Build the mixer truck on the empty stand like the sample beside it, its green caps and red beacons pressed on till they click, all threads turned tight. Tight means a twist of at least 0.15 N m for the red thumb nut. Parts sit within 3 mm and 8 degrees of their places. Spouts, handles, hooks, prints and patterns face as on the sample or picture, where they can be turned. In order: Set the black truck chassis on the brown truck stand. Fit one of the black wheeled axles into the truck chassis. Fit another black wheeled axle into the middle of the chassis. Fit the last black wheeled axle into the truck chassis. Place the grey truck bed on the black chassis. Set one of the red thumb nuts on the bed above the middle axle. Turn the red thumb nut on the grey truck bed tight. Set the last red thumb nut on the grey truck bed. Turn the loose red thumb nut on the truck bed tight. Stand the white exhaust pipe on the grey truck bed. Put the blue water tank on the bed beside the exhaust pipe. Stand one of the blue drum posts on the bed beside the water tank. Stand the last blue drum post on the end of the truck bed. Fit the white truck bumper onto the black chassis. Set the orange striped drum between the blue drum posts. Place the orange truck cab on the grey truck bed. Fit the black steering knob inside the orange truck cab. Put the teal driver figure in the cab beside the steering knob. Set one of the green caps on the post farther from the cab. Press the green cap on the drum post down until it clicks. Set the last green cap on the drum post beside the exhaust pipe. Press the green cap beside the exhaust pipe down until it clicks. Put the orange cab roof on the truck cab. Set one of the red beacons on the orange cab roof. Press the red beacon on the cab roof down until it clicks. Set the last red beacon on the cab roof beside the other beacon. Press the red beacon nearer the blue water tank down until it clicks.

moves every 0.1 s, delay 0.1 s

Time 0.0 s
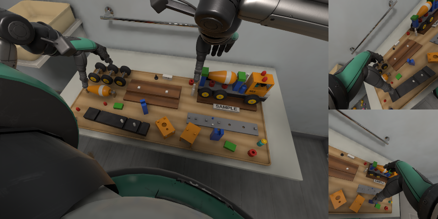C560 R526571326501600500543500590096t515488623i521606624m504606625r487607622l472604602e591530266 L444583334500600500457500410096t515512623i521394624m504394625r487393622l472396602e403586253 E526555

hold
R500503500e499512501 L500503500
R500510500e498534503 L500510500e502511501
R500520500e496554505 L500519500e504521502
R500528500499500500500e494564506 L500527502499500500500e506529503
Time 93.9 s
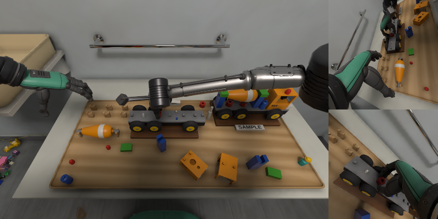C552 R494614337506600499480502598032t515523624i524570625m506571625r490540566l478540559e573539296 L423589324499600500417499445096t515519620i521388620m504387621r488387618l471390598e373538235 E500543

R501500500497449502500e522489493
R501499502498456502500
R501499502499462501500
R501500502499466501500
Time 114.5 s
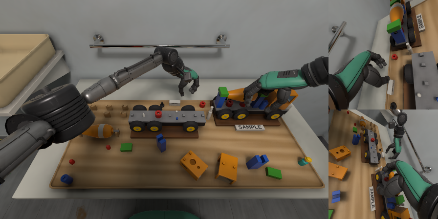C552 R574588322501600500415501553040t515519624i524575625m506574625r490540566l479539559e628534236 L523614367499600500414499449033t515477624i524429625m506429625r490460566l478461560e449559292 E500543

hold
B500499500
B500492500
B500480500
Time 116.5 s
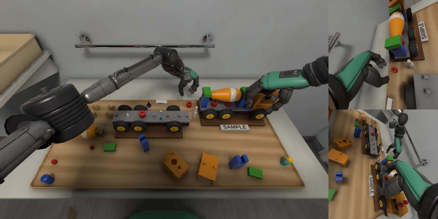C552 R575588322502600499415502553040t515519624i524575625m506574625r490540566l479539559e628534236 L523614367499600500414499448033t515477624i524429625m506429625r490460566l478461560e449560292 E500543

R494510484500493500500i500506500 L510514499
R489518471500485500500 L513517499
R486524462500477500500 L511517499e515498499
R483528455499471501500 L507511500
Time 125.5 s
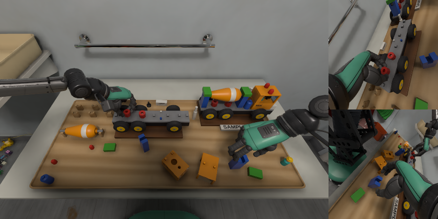C552 R563612292501600499401500490054t515512624i524581625m506581626r490540566l479539559e629537232 L461614338498600500424498435020t514470624i523434625m506436624r490457556l478459551e388533269 E500543

L501500499499535499500e505520505
L502500499499536499500e507528506
L501500499499543499500
L501500499499551499500
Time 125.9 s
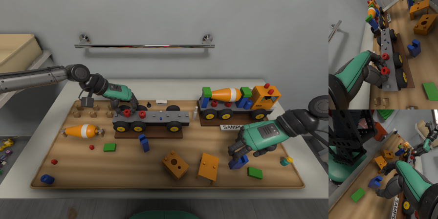C552 R563612292501600499401500490054t515512624i524581625m506581626r490540566l479539559e629537232 L461614339499600500404498472020t514471624i523435625m506436624r490457556l478459551e390540271 E500543

L501500499499557499500
L501500499500558499500
L501500499500558499500e547504532
L500500499499558500500
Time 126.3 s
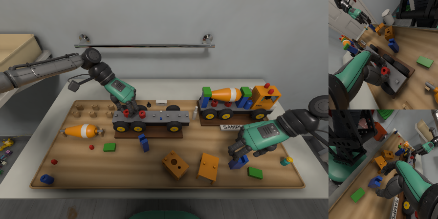C552 R563612292501600499401501490054t515512624i524581625m506581626r490540566l479539559e629537232 L461614338500600500417500555020t515471624i523435625m506437624r490457556l478459551e406547284 E500543

L500500499499559501500e553495527
L500501499500559501500t501494499i500502500m500501500
L499500500500558501500t500497500i500501500e544494516
L499500500500557501500t499500500i500499500m500499500
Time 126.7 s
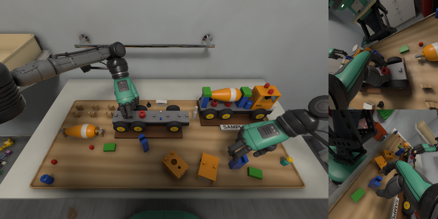C552 R563612292501600499401500490054t515512624i524581625m506581626r490540566l479539559e629537232 L462614338500600500482500598021t516472624i524435626m506437624r490457556l478459551e425545293 E500543

L498500500500550501500t499501500i500499500m500498500
L499500500500539501500t499501500i500498500m500497500e514493504
L499500501500523501500t500501499i500497500m500497500
Lt500502499i500496500m500497500
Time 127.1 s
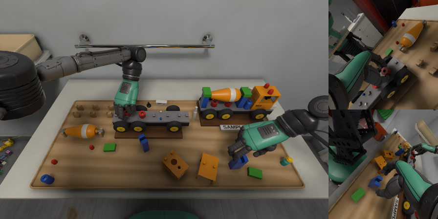C552 R563612292501600499401500490054t515512624i524581625m506581626r490540566l479539559e629537233 L462614338500600499536501593026t515474624i524433626m506434624r490457556l478459551e432543295 E500543

L498499501501502501500
hold
L499499500m500499501r500501502l501501502
Lt500501501m500498501r500502506l501502505
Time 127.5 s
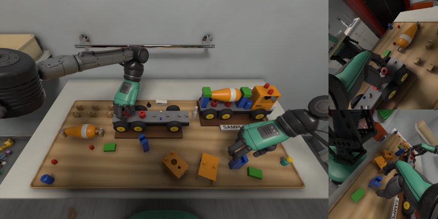C552 R563612292501600499401500490054t515512624i524581625m506581626r490540566l479539559e629537233 L461614338499600500538500592030t515476623i524430626m506432625r490457556l478459551e432543295 E500543

L500500500r500501504l500501504
L500500500500495500500r500503504l501502504
L500500500500483500500r500502504l500501504
L500499500500468500500m500499500
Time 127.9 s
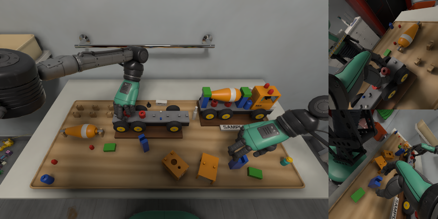C552 R563612292501600499401500490054t515512624i524581625m506581626r490540566l479539559e629537233 L461614338499600500529500596032t515477624i524430626m506430625r490460562l479461557e431544295 E500543

L500499500500454501500l500499503e484505496
L500499500501445501500r500500502
L500499500501442500500
L500498500501441500500r500499501e452501482
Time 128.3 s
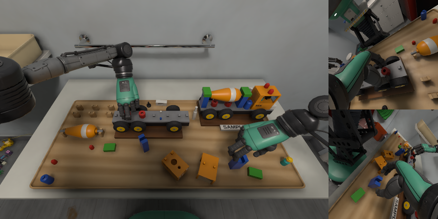C552 R563612292500600499401500490054t515512624i524581625m506581626r490540566l479539559e629537232 L462614338498600500470499595032t515477625i524430626m506430625r490461565l479461559e426545293 E500543

L500498500501441500500
L500498500501440500500e447495471
L500499499501440499500
L500499499501441500500
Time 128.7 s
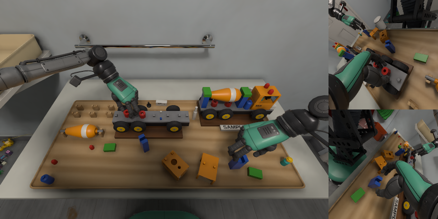C552 R563612292500600499401500490054t515512624i524581625m506581626r490540566l479539559e629537232 L462614339498600499410498543032t515477625i524430626m506430625r490460566l479461560e406545285 E500543

L500499499501442500500e461488467
L501499500502445500500e471479474
L501499500502452500500
L501500499501460500500
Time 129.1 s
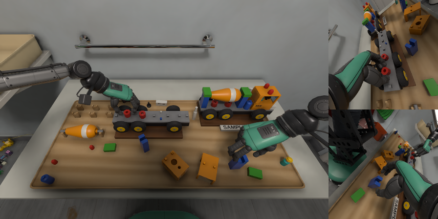C552 R563612292501600499401500490054t515512624i524581625m506581626r490540566l479539559e629537233 L461614339498600499409498459032t515477625i524430626m506430625r490460566l479461560e390538271 E500543

L500500498501464500500
L500500499501464500500e494499493
L501499500501463500500e495514493
L501500500501462500500e497525494
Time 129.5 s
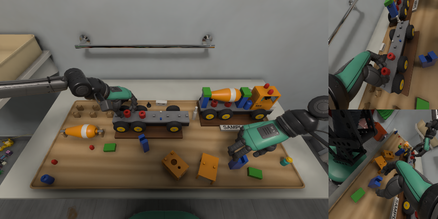C552 R563612292501600499401500490054t515512624i524581625m506581626r490540566l479539559e629537233 L461614338498600499439498421032t515477625i524430626m506430625r490460566l479461560e387538268 E500543

L500499501501456500500e503530499
L499500501501448500500
L500500501501442500500
L500500501502440501500t500498500i500502500m500501500
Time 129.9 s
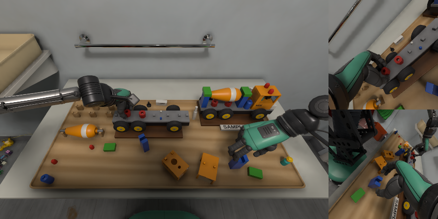C552 R563612292501600499401500490054t515512624i524581625m506581626r490540566l479539559e629537232 L461614338500600499502499400032t515477625i524430626m506430625r490460566l479461560e391548271 E500543

L500500501501447501500t500494500i500506500m500505500
L500500500500458501500e530511523
L500500499500474501500i500505500m500505500
Lt500496499i500502499m500501499
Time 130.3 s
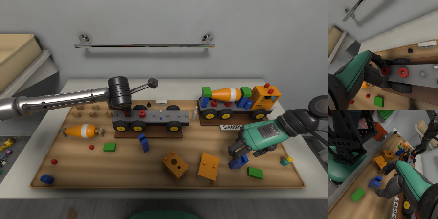C552 R563612292501600499401500490054t515512624i524581625m506581626r490540566l479539559e629537232 L461614339500600500558500419023t515473625i524435626m506434625r490460566l479461560e401553279 E500543

Lt501492498i500503499m500503499r500500498l500500498
L500500500499500501500t501488497i499505498m500505498r500500497
Ll501500497
Lt501489497i499507498m500506498r500500497
